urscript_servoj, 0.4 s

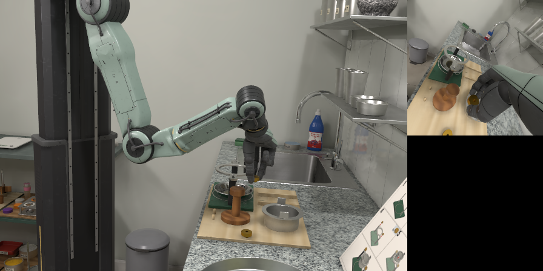R joints -29 14 108 40 -112 -65, 406 317 1084, 0 -1 -100, -38 92 0, 24, tips 19 33 148, 31 76 150, 8 78 150, -14 51 68. Torso joints 833. Base. Camera 1224 -585 1466, -74 63 -22, 64 77 5
servoj([-0.4981, 0.2475, 1.8921, 0.6980, -1.9600, -1.1289])
rq_move(201)
set_thumb([0.019, 0.033, 0.148])
set_index([0.031, 0.076, 0.150])
set_middle([0.008, 0.078, 0.150])
set_ring([-0.014, 0.051, 0.068])
set_torso([0.833])
set_base([0.000, 0.000, 0.0000])

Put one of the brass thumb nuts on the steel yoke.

servoj([-0.7048, 0.2164, 1.9598, 0.6759, -1.9240, -1.0152])
rq_move(234)
set_thumb([0.021, 0.044, 0.146])
set_index([0.030, 0.071, 0.148])
set_middle([0.008, 0.074, 0.148])
set_ring([-0.014, 0.052, 0.068])
set_base([0.000, 0.000, -0.0002])
